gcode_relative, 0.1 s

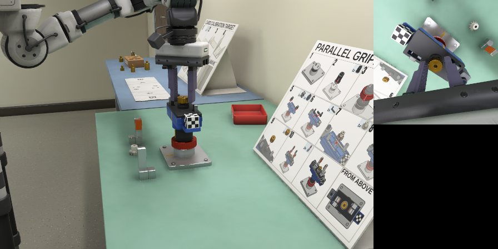R 540 -361 152, 0 0 -100, -64 77 0, 33. Base. Camera 178 -1156 367, 40 86 -31, 90 -43 -2

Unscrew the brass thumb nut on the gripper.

G91 G1 X0.0 Y0.0 Z0.0 A0.0 B0.0 C-11.9 S32.8
